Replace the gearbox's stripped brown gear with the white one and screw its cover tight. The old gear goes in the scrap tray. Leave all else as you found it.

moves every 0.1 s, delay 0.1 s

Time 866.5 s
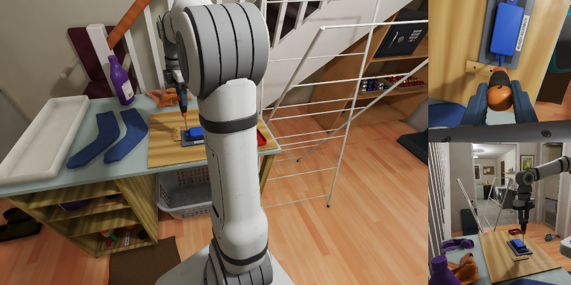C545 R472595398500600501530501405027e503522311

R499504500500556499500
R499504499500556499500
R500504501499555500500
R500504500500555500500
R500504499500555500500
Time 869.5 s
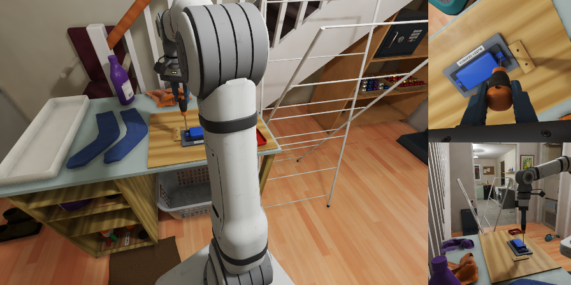C545 R471594397500600500400500509027e503522311

R502500501499446501500
R500499499500446500500
R499499499500445500500
R499500501499445500500
R500500501499446500500
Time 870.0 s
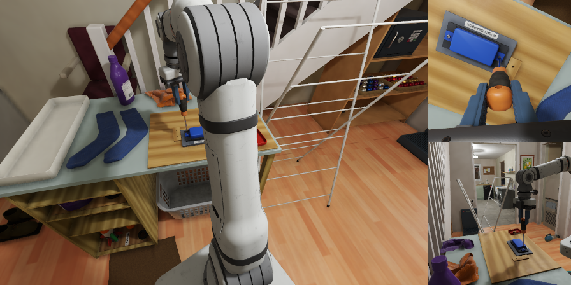C545 R472594397500600500438500422027e503522311

R500500501499446500500
R502500499500446501500
R501500499500446501500
R499499500499446500500
R499499501499446500500
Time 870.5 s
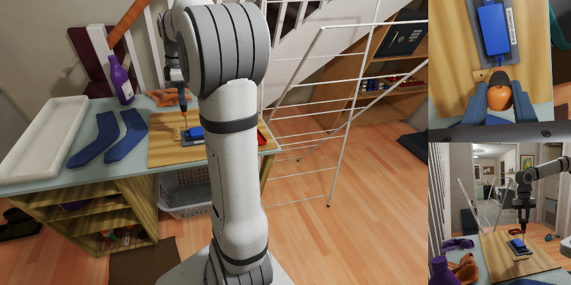C545 R472594398500600500530500405027e503522311

R499500501499446500500
R501500499500446501500
R500500499500445501500
R499499500499445500500
R499500501499449500500
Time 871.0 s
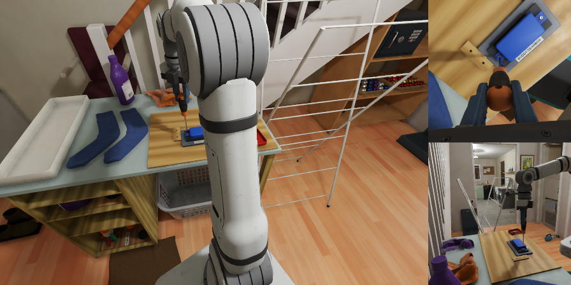C545 R471594398500600500596500473027e503522311

R500505500500468500500
R502508499500492501500
R500506500500520500500
R500504500500542500500
R500504500500552500500
